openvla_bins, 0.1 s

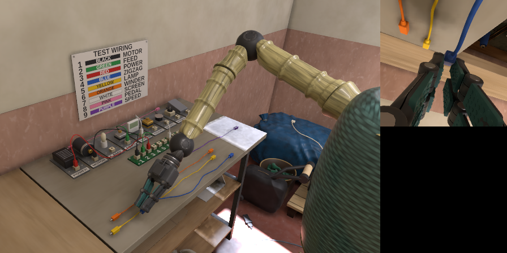R -147 247 951, -51 80 -32, 83 36 -43, 12. Base. Camera 773, 7 -87 -50

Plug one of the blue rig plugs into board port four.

130 115 134 138 119 121 0 128 128 128
